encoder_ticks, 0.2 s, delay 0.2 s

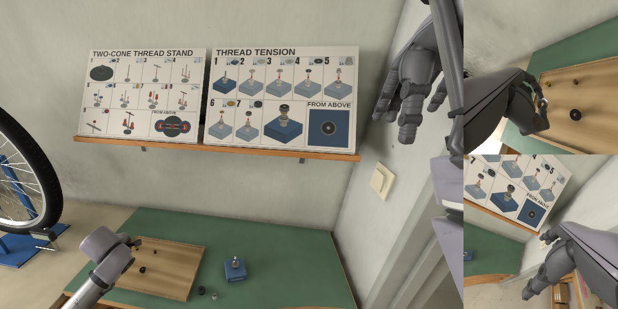R joints 119 -20 32 -3 -114 18, 592 -59 611, 0 0 -100, 100 0 0, 96, tips 15 -12 123, 26 105 124, 5 106 125, -16 106 122, -40 102 103. L joints 13 46 101 18 -89 52, 498 575 64, 0 0 -100, -65 -76 0, 9, tips 16 -28 108, 22 -59 109, 5 -44 68, -12 -41 60, -27 -39 54. Torso joints 561. Base. Head 25 25. Camera 243 40 688, 82 39 -43, 43 -90 0
3401,1825,2411,2014,748,2255,96,15,-12,123,26,105,124,5,106,125,-16,106,122,-40,102,103,2201,2572,3194,2252,1039,2640,9,16,-28,108,22,-59,109,5,-44,68,-12,-41,60,-27,-39,54,561,0,0,2048,2337,2334

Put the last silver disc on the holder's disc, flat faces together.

3401,1825,2411,2014,748,2255,96,15,-12,123,26,105,124,5,106,125,-16,106,122,-40,102,103,2270,2466,3230,2242,1009,2454,6,16,-30,107,22,-57,108,5,-44,68,-11,-41,60,-27,-39,54,561,0,0,2048,2337,2334
